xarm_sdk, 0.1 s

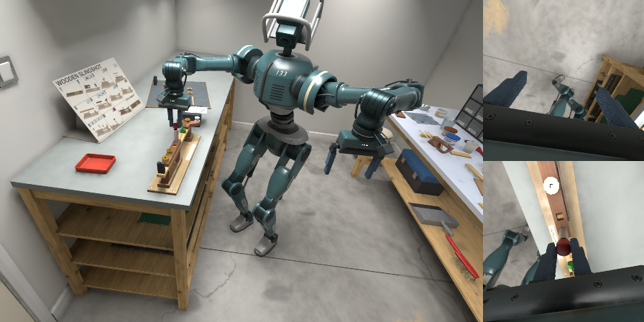R 543 -89 188, 1 0 -100, 67 -74 1, 23. L 353 535 268, -1 0 -100, 71 -71 -1, 110. Base. Camera 1003 722 690, -59 -55 -58, -73 67 10
right.set_servo_cartesian([542.9, -88.7, 188.4, 179.6, 0.0, 42.4])
right.set_gripper_position(175)
left.set_servo_cartesian([352.7, 535.2, 267.5, -179.5, 0.2, 45.0])
left.set_gripper_position(850)
base.move(0.0, 0.0, 0.0)

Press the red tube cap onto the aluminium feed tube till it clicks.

right.set_servo_cartesian([543.2, -89.4, 182.9, 179.6, 0.0, 42.3])
right.set_gripper_position(96)
left.set_servo_cartesian([352.6, 535.3, 267.7, -179.5, 0.2, 45.0])
base.move(-0.2, -0.1, 0.0)
